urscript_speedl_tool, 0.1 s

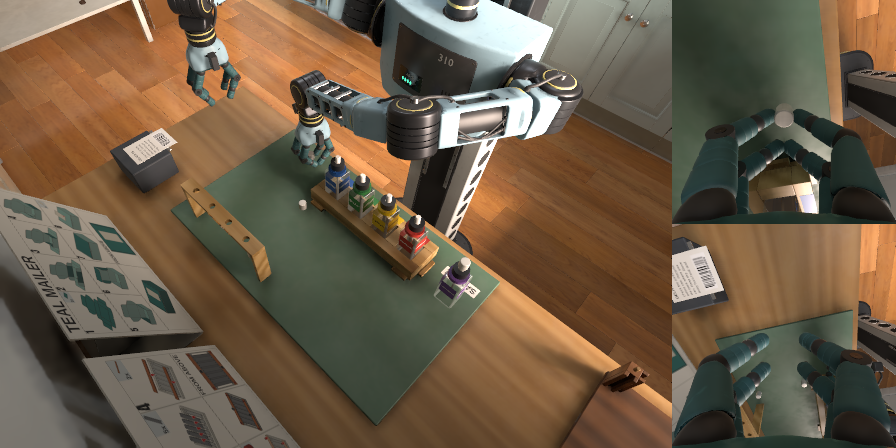R -275 634 806, 0 100 0, 84 0 54, 30, tips 18 -23 131, 19 23 131, -19 23 131, -19 -23 131. L -55 817 771, 0 100 0, 87 0 50, 15, tips 19 15 130, 19 -16 131, -19 -6 127, -19 7 127. Base. Camera 1659, 0 83 56, 100 -1 0

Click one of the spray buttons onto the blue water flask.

speedl(in_tool([0.000, 0.000, 0.000, 0.00, 0.00, 0.00]), a=5) # right
rq_move(186) # right
set_thumb([0.000, 0.000, 0.000]) # right
set_index([0.000, 0.000, 0.000]) # right
set_middle([0.000, 0.000, 0.000]) # right
set_ring([0.000, 0.000, 0.000]) # right
speedl(in_tool([-0.047, -0.002, -0.224, 0.00, 0.01, -0.04]), a=5) # left
rq_move(255) # left
set_thumb([0.000, 0.000, 0.000]) # left
set_index([0.000, 0.000, 0.000]) # left
set_middle([0.000, 0.000, 0.000]) # left
set_ring([0.000, 0.000, 0.000]) # left
set_base([0.000, 0.000, 0.00])
